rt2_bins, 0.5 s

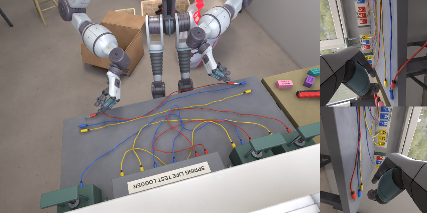R 416 -382 76, 37 -78 -50, 91 40 6, 10, tips 21 37 153, 23 79 155, 9 54 93. L 286 263 74, 24 84 -49, -97 25 -5, 9, tips 21 -37 153, 23 -79 155, 8 -54 93. Camera 966 -82 828, -57 -1 -82, 6 100 -6

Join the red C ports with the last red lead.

0 123 117 123 128 128 122 235 128 128 128 128 128 128 128 128 128 121 124 123 128 128 134 236 128 128 128 128 128 128 128 128 128
